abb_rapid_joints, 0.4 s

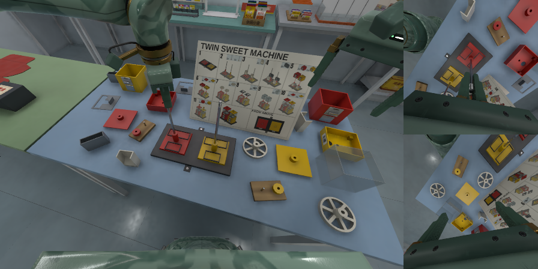R joints 130 62 -92 116 -116 132 -124, 419 -289 303, -1 1 -100, 75 67 0, 110. L joints 131 24 -114 99 -91 91 142, 494 96 216, 0 1 -100, 98 22 0, 7. Torso joints 250. Base. Head 0 54. Camera 176 0 495, 59 0 -81, 0 -100 0
T_ROB_R: MoveAbsJ [129.8,62.1,-92.2,115.5,-115.6,131.8,-123.8], vmax, fine, tool0;
T_ROB_R: g_MoveTo 110.0;
T_ROB_L: MoveAbsJ [130.9,23.6,-114.5,98.7,-91.2,90.6,142.0], vmax, fine, tool0;
T_ROB_L: g_MoveTo 7.4;
Set_torso [250.3];
Set_base [0.0,0.0,0.0];
Set_head [0.1,53.9];

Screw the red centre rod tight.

T_ROB_R: MoveAbsJ [129.5,62.0,-92.3,115.3,-115.6,131.6,-123.8], vmax, fine, tool0;
T_ROB_L: MoveAbsJ [130.8,23.2,-115.0,97.9,-90.9,90.6,92.8], vmax, fine, tool0;
T_ROB_L: g_MoveTo 0.4;
Set_base [0.0,0.1,0.0];
